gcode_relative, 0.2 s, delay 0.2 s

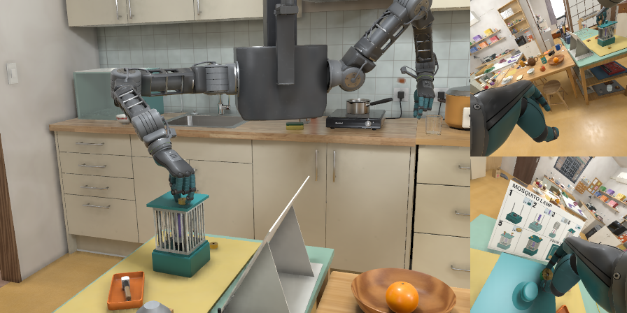R 565 -364 229, -1 0 -100, 72 69 -1, 12, tips 14 28 124, 16 65 125, 6 45 62, -10 43 56. L -17 545 332, -2 -17 -98, -99 17 0, 23, tips 15 -20 124, 15 -73 125, 7 -43 74, -10 -40 66. Base. Camera 1837 -310 644, -97 7 -23, 8 100 -3

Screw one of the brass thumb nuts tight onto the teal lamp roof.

T1 G91 G1 X-0.4 Y0.4 Z5.2 A0.1 B0.1 C12.6 S15.6
T2 G91 G1 X0.0 Y0.0 Z0.0 A0.0 B0.0 C0.0 S23.4
